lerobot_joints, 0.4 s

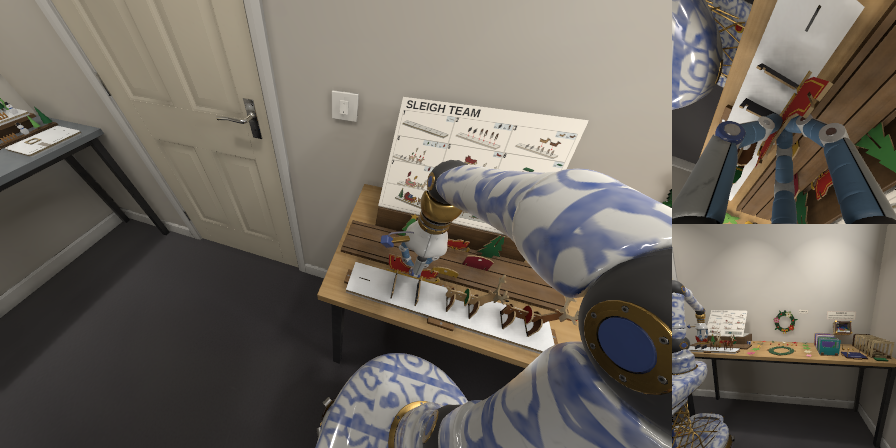R joints 20 1 34 120 1 62 17, 380 85 94, -4 1 -100, 100 -5 -4, 1, tips 0 -10 146, 6 4 146, -6 4 146. Torso joints 402. Base. Head 16 48. Camera 16 174 605, 65 19 -74, 28 -96 0
{"j1.pos": 20.2, "j2.pos": 1.3, "j3.pos": 34.5, "j4.pos": 119.5, "j5.pos": 0.6, "j6.pos": 61.5, "j7.pos": 16.6, "grip.pos": 1, "thumb_x.pos": 0.0, "thumb_y.pos": -10.2, "thumb_z.pos": 146.2, "index_x.pos": 6.4, "index_y.pos": 4.5, "index_z.pos": 145.7, "middle_x.pos": -6.0, "middle_y.pos": 4.1, "middle_z.pos": 146.1, "t1.pos": 401.9, "forward.pos": 0.0, "left.pos": 0.0, "turn_left.pos": 0.0, "pan.pos": 16.5, "tilt.pos": 47.7}

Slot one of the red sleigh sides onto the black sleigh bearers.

{"j1.pos": 20.6, "j2.pos": 2.3, "j3.pos": 34.1, "j4.pos": 119.5, "j5.pos": 1.5, "j6.pos": 61.3, "j7.pos": 14.4, "grip.pos": 0, "thumb_x.pos": 0.0, "thumb_y.pos": -2.1, "thumb_z.pos": 142.4, "index_x.pos": -2.1, "index_y.pos": -1.2, "index_z.pos": 140.5, "middle_x.pos": 2.9, "middle_y.pos": -2.2, "middle_z.pos": 140.2, "t1.pos": 401.9, "forward.pos": -0.1, "left.pos": -0.1, "turn_left.pos": 0.0, "pan.pos": 16.5, "tilt.pos": 47.7}
